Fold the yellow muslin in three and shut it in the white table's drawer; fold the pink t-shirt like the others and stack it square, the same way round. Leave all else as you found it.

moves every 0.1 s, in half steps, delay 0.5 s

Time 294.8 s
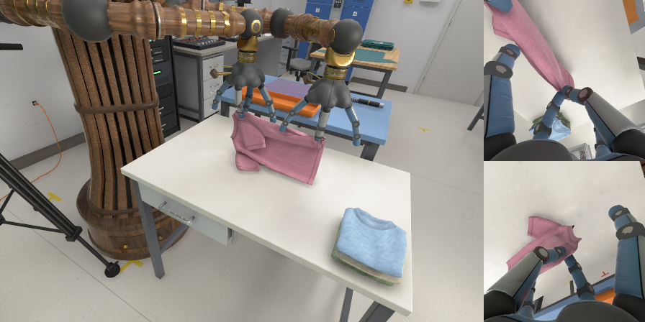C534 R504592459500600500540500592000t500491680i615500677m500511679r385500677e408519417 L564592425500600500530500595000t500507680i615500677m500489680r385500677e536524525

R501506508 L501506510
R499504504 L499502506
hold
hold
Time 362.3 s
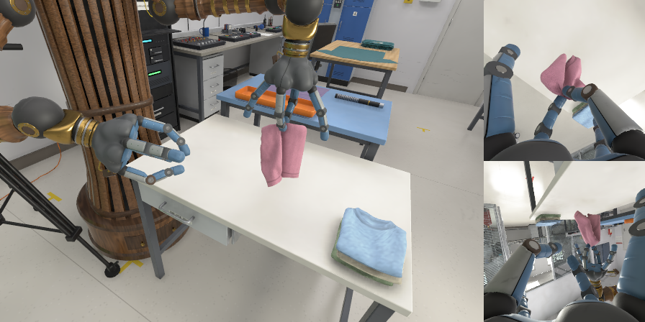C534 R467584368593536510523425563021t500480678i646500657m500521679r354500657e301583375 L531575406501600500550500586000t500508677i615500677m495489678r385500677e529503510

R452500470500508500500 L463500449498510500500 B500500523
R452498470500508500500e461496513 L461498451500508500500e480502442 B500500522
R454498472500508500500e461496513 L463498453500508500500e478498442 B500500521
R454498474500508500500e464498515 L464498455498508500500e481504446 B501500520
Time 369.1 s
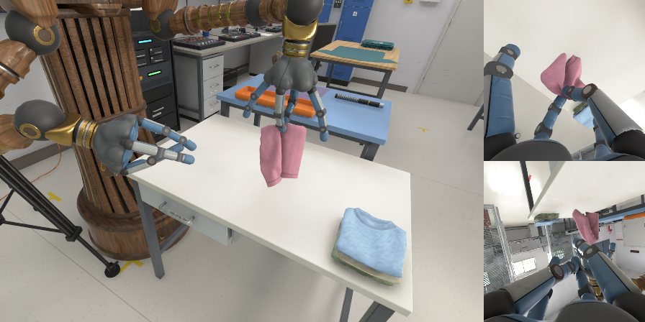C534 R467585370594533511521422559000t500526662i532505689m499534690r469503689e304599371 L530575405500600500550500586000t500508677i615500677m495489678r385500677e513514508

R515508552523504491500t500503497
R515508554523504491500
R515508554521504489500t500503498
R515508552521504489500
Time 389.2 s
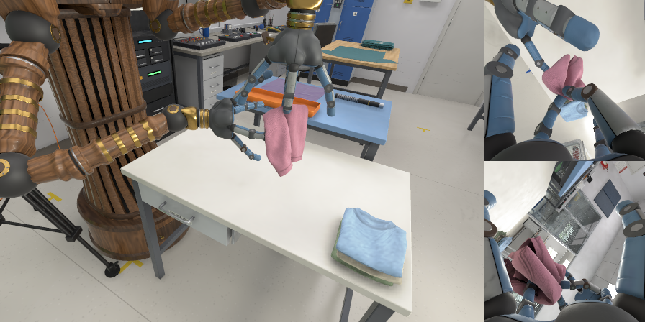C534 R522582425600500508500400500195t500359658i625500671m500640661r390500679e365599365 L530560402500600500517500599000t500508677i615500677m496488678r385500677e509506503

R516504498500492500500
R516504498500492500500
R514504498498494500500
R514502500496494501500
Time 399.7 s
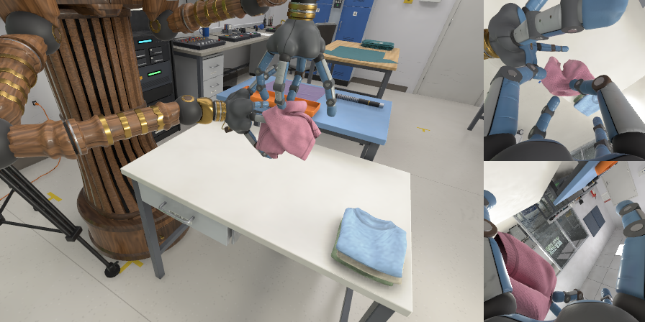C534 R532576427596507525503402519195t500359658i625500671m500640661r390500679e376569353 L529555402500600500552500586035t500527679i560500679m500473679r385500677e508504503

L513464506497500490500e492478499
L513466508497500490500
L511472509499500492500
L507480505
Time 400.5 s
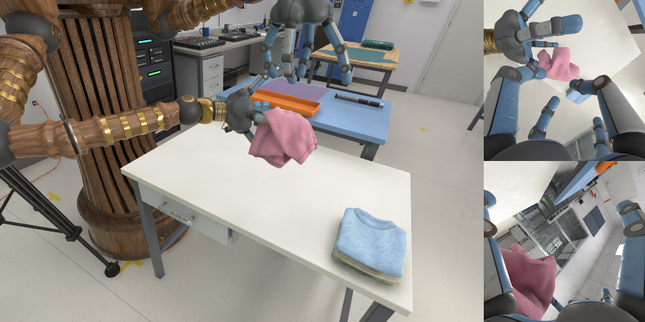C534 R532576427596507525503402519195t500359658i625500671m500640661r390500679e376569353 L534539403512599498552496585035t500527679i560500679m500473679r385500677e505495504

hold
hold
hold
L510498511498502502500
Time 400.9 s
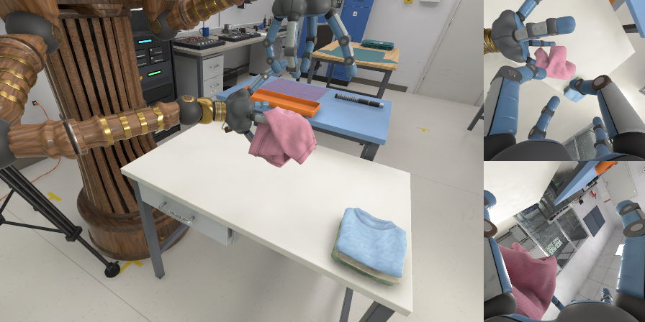C534 R532576427596507525503402519195t500359658i625500671m500640661r390500679e376569353 L535537403514599498552495585035t500527679i560500679m500473679r385500677e504493504

L523496519494504503500
L541496533491504505500
L557494547489506510500e526514541
L570494555488510514500e527516547
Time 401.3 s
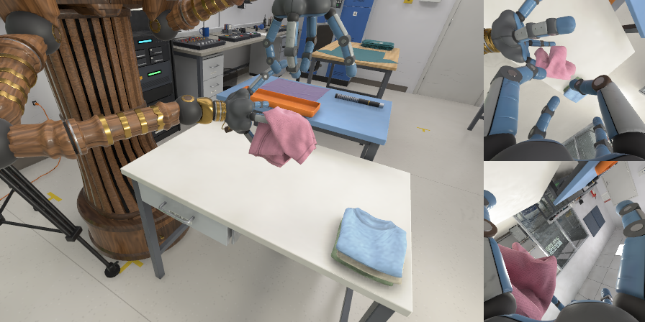C534 R532576427596507525503402519195t500359658i625500671m500640661r390500679e376569353 L535537403514599498552495585035t500527679i560500679m500473679r385500677e504493504

L575494558484510514500e529524551
L562498554482510515500e529530549
L545500546482512515500e526532541
L531500536482512515500e521532535
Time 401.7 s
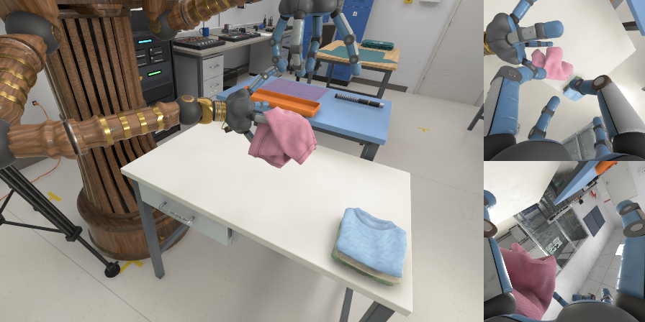C534 R532576427596507525503402519195t500359658i625500671m500640661r390500679e376569353 L540536407511599494554499584035t500527679i560500679m500473679r385500677e507495509

L518504530482512515500
R498498500 L512510527482512515500
L512516527482512517500
L510520527482510517500
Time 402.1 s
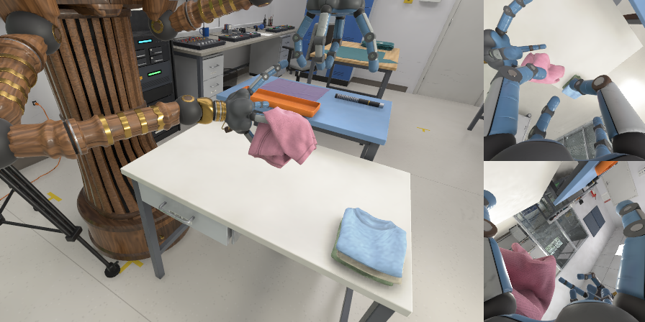C534 R532576427596508525503402519195t500359658i625500671m500640661r390500679e376569353 L554536418500598482559515579035t500527679i560500679m500473679r385500677e514499522

L507524525482510517500
L505528524482512515500
L503534522482512515500
L501538520482512517500e510552513
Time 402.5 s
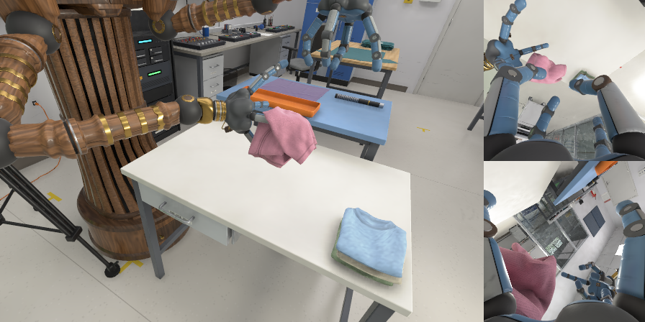C534 R532576427596508525503402519195t500359658i625500671m500640661r390500679e376569353 L559537425487594469564532570035t500527679i560500679m500473679r385500677e518506531

L498542518482512517500
L495546519482512515500
L491550519482512515500
L487550520484512516500
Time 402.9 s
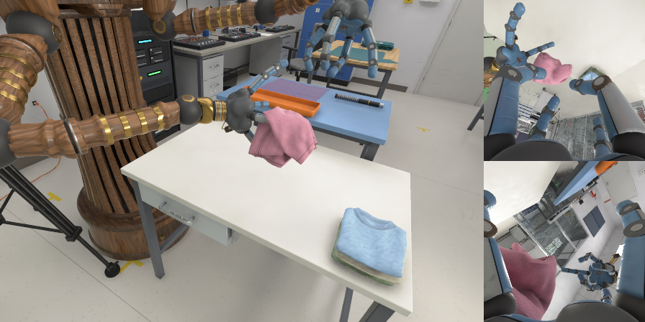C534 R532576427596508525503402519195t500359658i625500671m500640661r390500679e376569353 L561542430472586458565549558035t500527679i560500679m500473679r385500677e522516539

L484552518484512516500e499562506
L484548512485510512500e499552504
L484540512489508510500e497544505
L485528508491506507500
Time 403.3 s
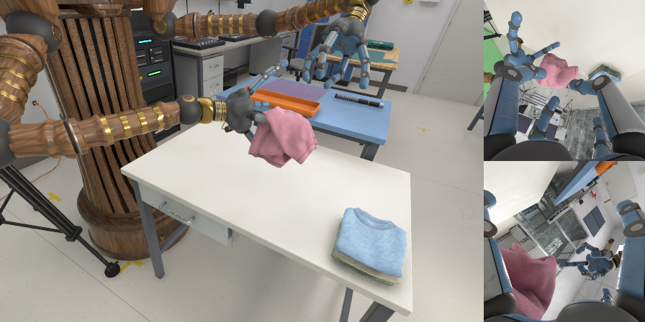C534 R532576427596508525503402519195t500359658i625500671m500640661r390500679e376569353 L561551434459576450563564544035t500527679i560500679m500473679r385500677e524529544

L491518505495504505500
L494506503
hold
hold
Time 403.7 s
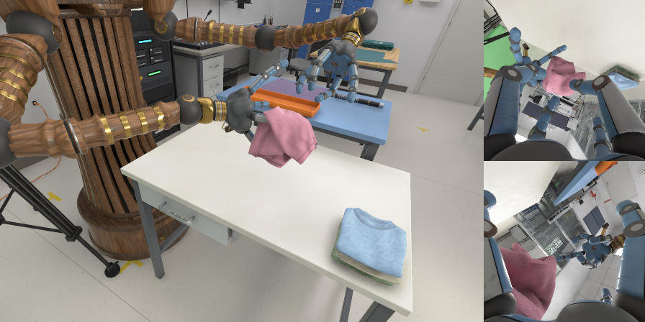C534 R532576427596508525503402519195t500359658i625500671m500640661r390500679e376569353 L558563437446564445559575530035t500527679i560500679m500473679r385500677e525543549

L496498499
hold
L494498497
hold
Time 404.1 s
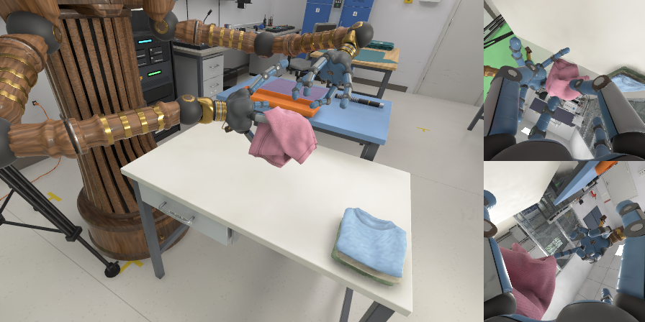C534 R532576427596508525503402519195t500359658i625500671m500640661r390500679e376569353 L556567439442559444556579525035t500527679i560500679m500473679r385500677e524549550

hold
hold
Lt500505500i563500494m500495500r477500486
L496498499498502498500t500511500i582500482m500489500
L492500497495504495500t500515500i563500482m500485500r481500488
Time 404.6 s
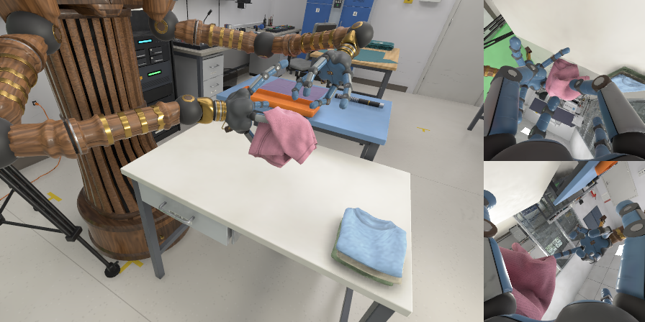C534 R532576427596508525503402519195t500359658i625500671m500640661r390500679e376569353 L556567438442559444557579525035t500527679i560500679m500473679r385500677e524549550

L490500497493506491500t500515500m500484500r488500491
L490500497490506487500t500509500i513500490r491500493
L487500496488508485500
L487498496488510485500m500498500
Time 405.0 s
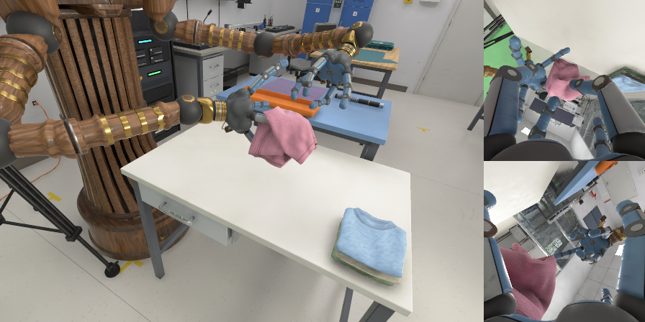C534 R532576427596508525503402519195t500359658i625500671m500640661r390500679e376569353 L556567438442559444557579525037t500529679i575500682m500472679r379500675e524549550

L487498494488510485500
L485500494488510484500i501500499
L485502494486510484500e499512504
L485502494486510484500e499508506
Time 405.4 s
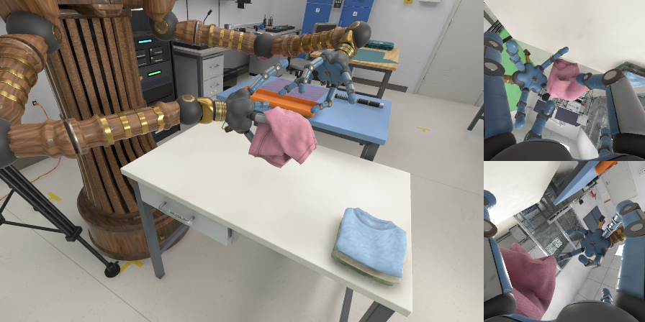C534 R532576427596508525503402519195t500359658i625500671m500640661r390500679e376569353 L554567437444560443563576518072t500546679i639500663m500455679r357500660e524550551

L485500494488510484500
L487500494488510484500
L485500494486510484500
L485502494486510484500
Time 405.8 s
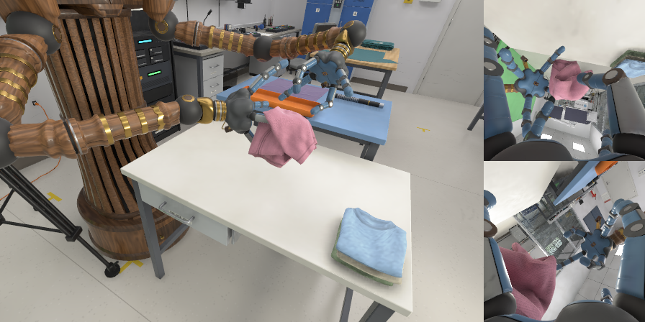C534 R532576427596508525503402519195t500359658i625500671m500640661r390500679e376569353 L552568436447561442572569506075t500547679i646500658m500453679r354500658e524553553

L485500494486510484500
L485500494488510484500
L485500494488510485500
L485500494486510486500e498510502
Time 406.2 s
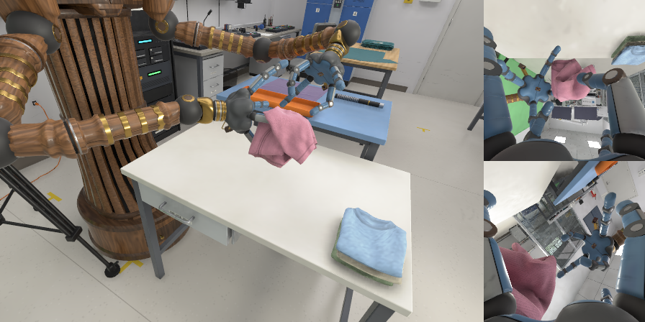C534 R532576427596508525503402519195t500359658i625500671m500640661r390500679e376569353 L549568434450562440581559493075t500547679i646500658m500453679r354500658e523555555

L485500494486510484500
L487500494488510484500
L487502494488510484500
L485502494486510484500
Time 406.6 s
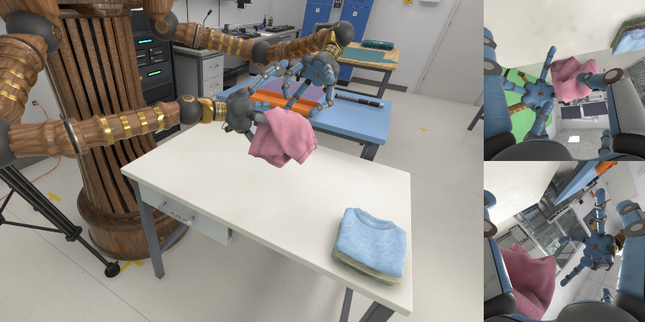C534 R532576427596508525503402519195t500359658i625500671m500640661r390500679e376569353 L547569432453562437586547481075t500547679i646500658m500453679r354500658e522560557

L485500494486510484500
L485500494486510484500
L485502494488510484500
L487500494488508485500
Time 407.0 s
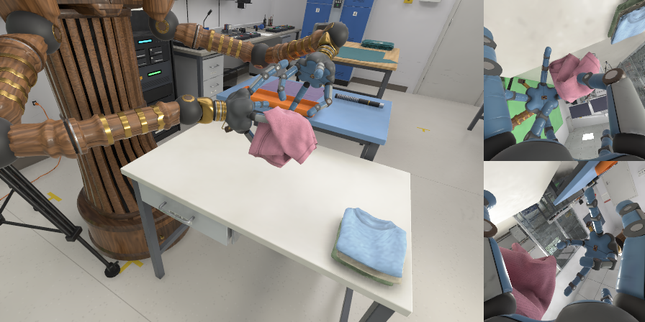C534 R532576427596508525503402519195t500359658i625500671m500640661r390500679e376569353 L544569431455561435589533470075t500547679i646500658m500453679r354500658e522562559

L487500494488508487500e498510498
L489502495490508489500
L492500497493506491500
L494498499495504493500
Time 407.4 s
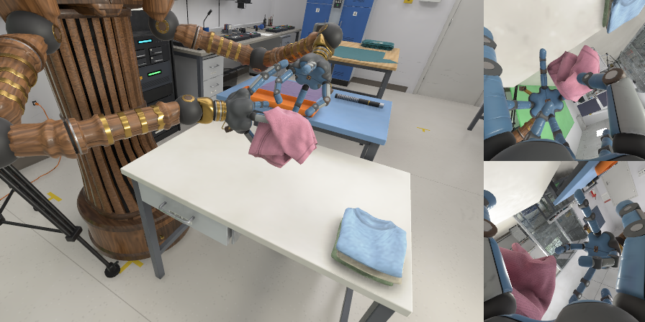C534 R532576427596508525503402519195t500359658i625500671m500640661r390500679e376569353 L541570429458559432590518460075t500547679i646500658m500453679r354500658e520567560

hold
L496498501498500498500
hold
hold
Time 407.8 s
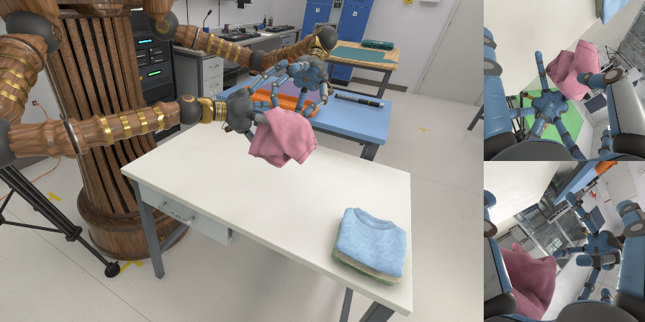C534 R532576427596508525503402519195t500359658i625500671m500640661r390500679e376569353 L539571428459558429588505453075t500547679i646500658m500453679r354500658e519570561

hold
hold
hold
L498498502
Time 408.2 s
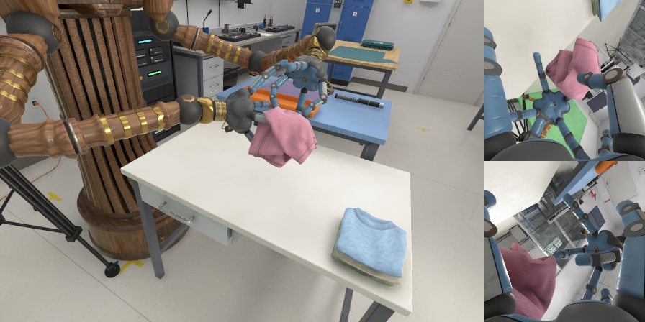C534 R532576427596508525503402519195t500359658i625500671m500640661r390500679e376569353 L539571427460557429587500451075t500547679i646500658m500453679r354500658e519571561

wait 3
L495502495
L490506489
L488512484
L487514480
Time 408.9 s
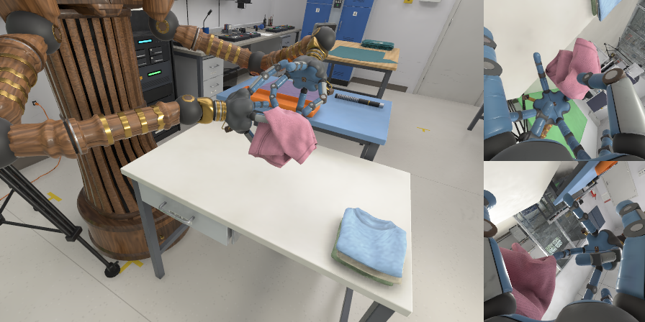C534 R532576427596508525503402519195t500359658i625500671m500640661r390500679e376569353 L539571428460557428587500451075t500547679i646500658m500453679r354500658e519571561

L485516480
L485516480
L485514480e500502484
L485514480
L488512484
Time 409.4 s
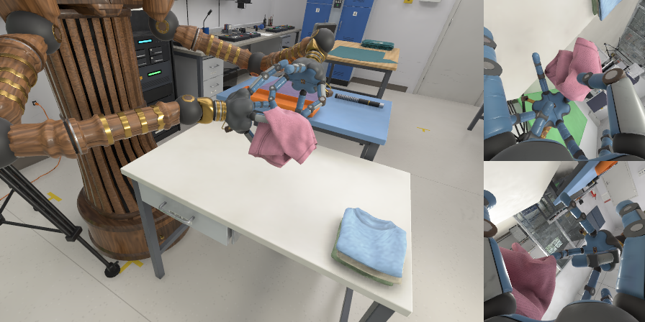C534 R532576427596508525503402519195t500359658i625500671m500640661r390500679e376569353 L538573425460557428587500451075t500547679i646500658m500453679r354500658e519572560

L490508489
L495502495
hold
L498498500
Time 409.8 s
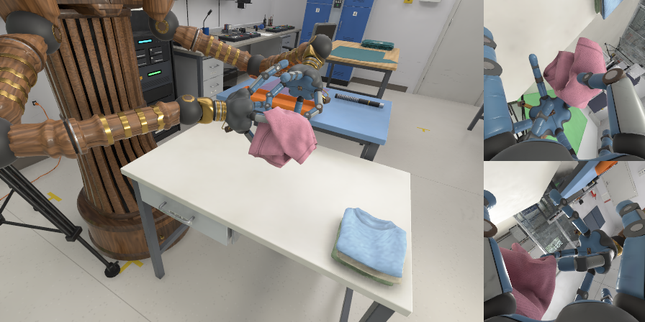C534 R532576427596508525503402519195t500359658i625500671m500640661r390500679e376569353 L535576421460557428587500451075t500547679i646500658m500453679r354500658e518574557

hold
Lt500497500m500503500
Lt500495500m500505500
Lm500505500
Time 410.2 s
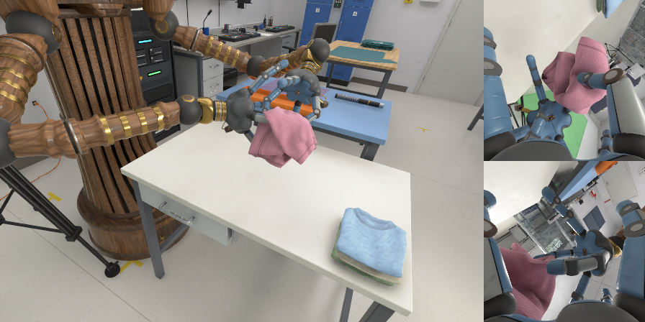C534 R532576427596508525503402519195t500359658i625500671m500640661r390500679e376569353 L533579418460557428587500451075t500547679i646500658m500453679r354500658e518575556

Lt500495500m500505500
Lt500495500m500505500
Lt500495500m500505500
Lt500495500m500505500
Lt500495500m500505500
Lt500495500m500505500
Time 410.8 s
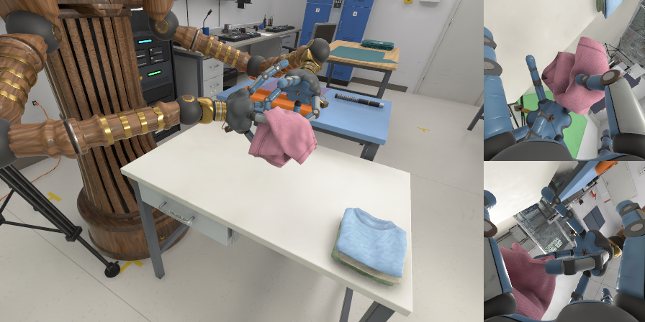C534 R532576427596508525503402519195t500359658i625500671m500640661r390500679e376569353 L533579418460557428587500451065t500542679i646500658m500457679r354500658e518575556

Lt500495500m500506500
Lt500495500m500506500
Lt500495500m500506500
Lt500495500m500506500
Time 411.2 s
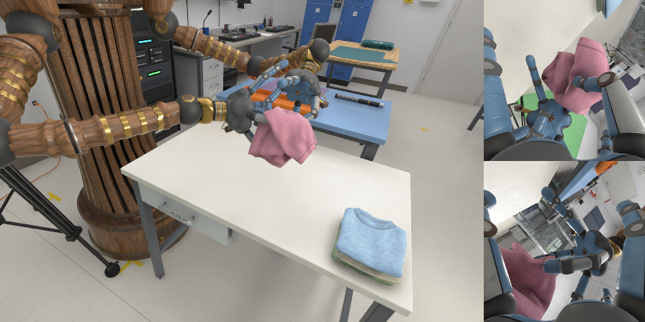C534 R532576427596508525503402519195t500359658i625500671m500640661r390500679e376569353 L533579418460557428587500451053t500535679i646500658m500463679r354500658e518575556

Lt500495500m500506500
Lt500495500m500506499
Lt500495500m500506499
Lt500495500m500506500
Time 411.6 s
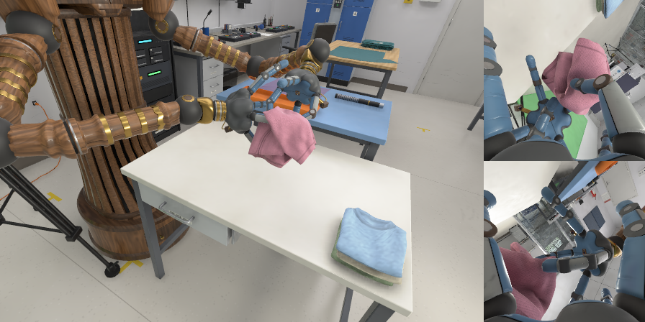C534 R532576427596508525503402519195t500359658i625500671m500640661r390500679e376569353 L533579418460557428587500451040t500529679i646500658m500470679r354500658e518575556

Lt500495500m500505500
Lt500495500m500505500
Lt500495500m500506500
Lt500495500m500506500
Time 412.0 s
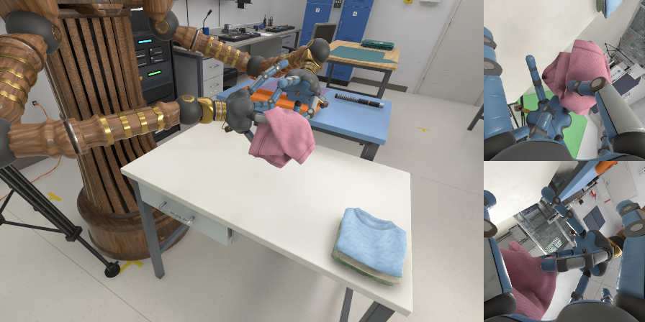C534 R532576427596508525503402519195t500359658i625500671m500640661r390500679e376569353 L533579418460557428587500451026t500523679i646500658m500477679r354500658e518575556

Lt500495500m500506500
Lt500494499m500506499
Lt500494499m500507499
Lt500494499m500508500
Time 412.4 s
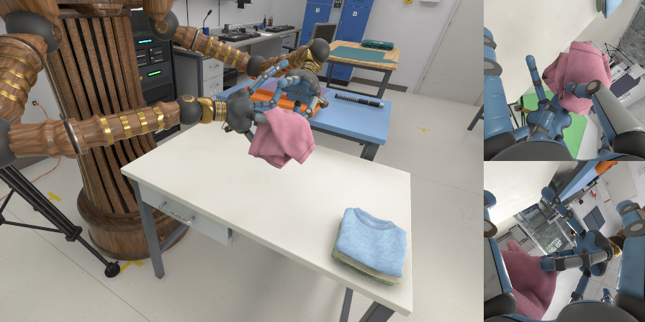C534 R532576427596508525503402519195t500359658i625500671m500640661r390500679e376569353 L533579418460557428587500451014t500517679i646500658m500483679r354500658e518575556

Lt500496499m500509500
Lt500487493i497500502m500519489r502500502
Lt500476486i494500506m500533476r507500506
Lt500468478i492500506m500542464
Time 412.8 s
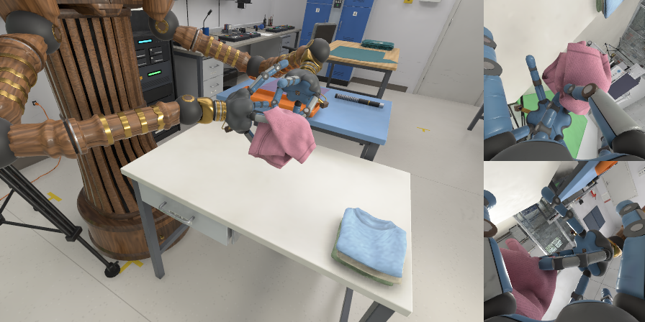C534 R532576427596508525503402519195t500359658i625500671m500640661r390500679e376569353 L533579418460557428587500451005t500512680i646500658m500488680r354500658e518575556

Lt500470479i492500506r508500506
Li492500506m499543466r508500506
Li492500505r508500506
Li492500505r508500505
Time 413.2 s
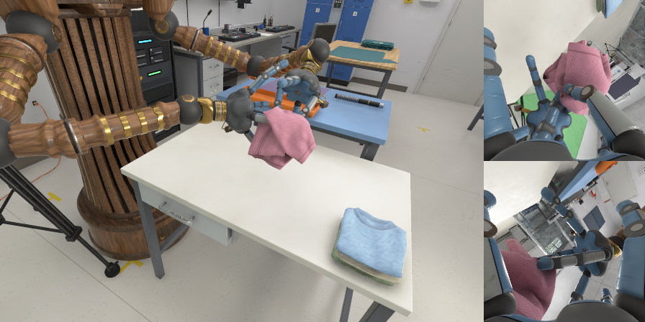C534 R532576427596508525503402519195t500359658i625500671m500640661r390500679e376569353 L533579418460557428587500451002t500511681i644500659m500490682r355500659e518575556

Li492500505r508500505
Li492500505r508500505
Li491500505r508500505
Li491500504r506500503
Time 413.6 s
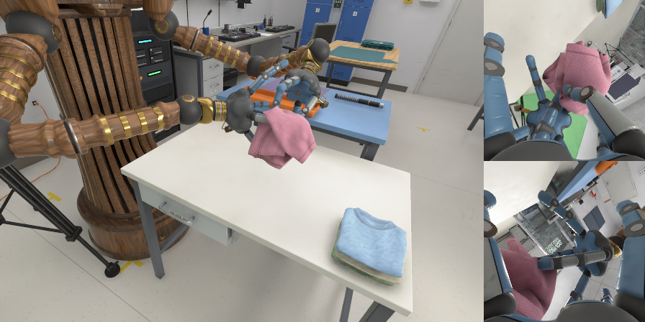C534 R532576427596508525503402519195t500359658i625500671m500640661r390500679e376569353 L533579418460557428587500451000t500509680i634500667m500489682r365500667e518575556

Li493500504r503500501
Lr502500500
Lr503500501
Lr504500502
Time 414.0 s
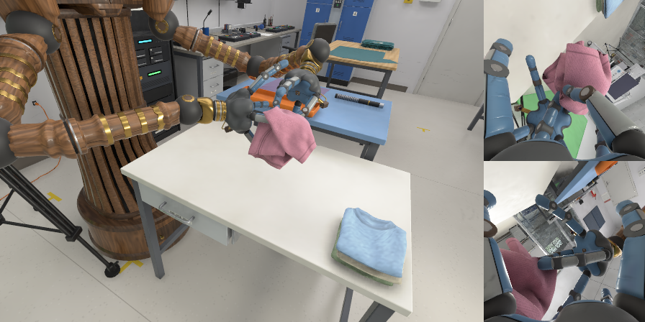C534 R532576427596508525503402519195t500359658i625500671m500640661r390500679e376569353 L533579418460557428587500451000t500509680i624500673m500489682r375500673e518575556

Li499500500
hold
hold
hold
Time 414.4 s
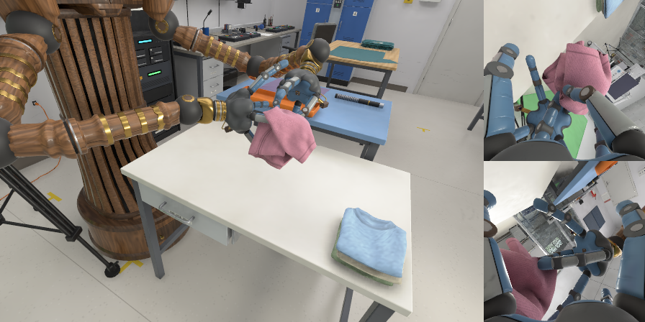C534 R532576427596508525503402519195t500359658i625500671m500640661r390500679e376569353 L533579418460557428587500451000t500509680i617500677m500489682r381500675e518575556

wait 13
L498496502
R498498500500498500500 L500494502500502500500
R496498501500496500500 L503490504
R496498501500496500500 L503486506
R494498499500494500500 L505482507500502500500
R492498499500494500500 L505480507
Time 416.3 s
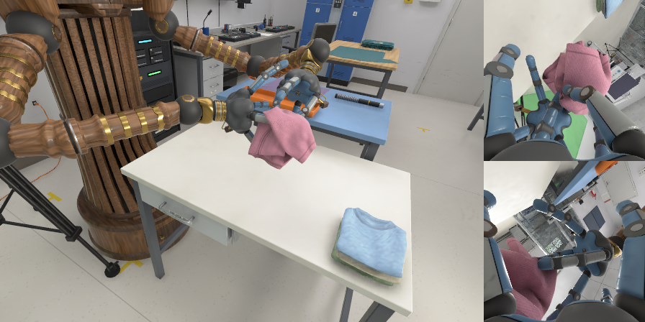C534 R532576427596508525503402519195t500359658i625500671m500640661r390500679e376569353 L533579418460557428587500451000t500509680i615500677m500489682r384500677e518575556

R492498499500492500500 L505478505500502500500
R490498501500492500500 L505476503500502500500
R490498499500490500500 L504476501500504500500
R488498500500488500500 L502476500e508476487
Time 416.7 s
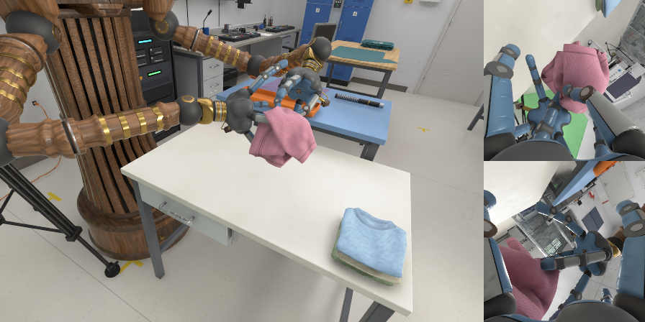C534 R532576427596508527502402519195t500359658i625500671m500640661r390500679e376568353 L534577419459557429587500450000t500509680i615500677m500489682r384500677e518574556

R488498498500484500500 L502472500500504500500
R486498498502482500500 L500470500500504500500
R483496496502480500500 L500470498500504500500
R481496496502480500500 L502472498500506500500
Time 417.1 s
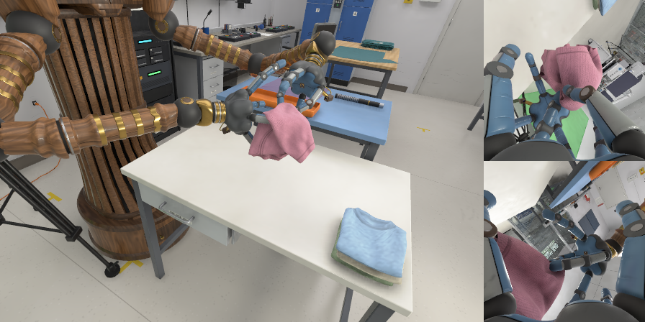C534 R530576427594508533502402519195t500359658i625500671m500640661r390500679e374566352 L536573420458557429586500449000t500509680i615500677m500489682r384500677e519571555

R481496495502480500500 L502472498500506500500
R481496495502480500500 L502476498500506500500
R483494492502480500500 L502480498500506498500
R483496494502478500500 L502484498500506500500
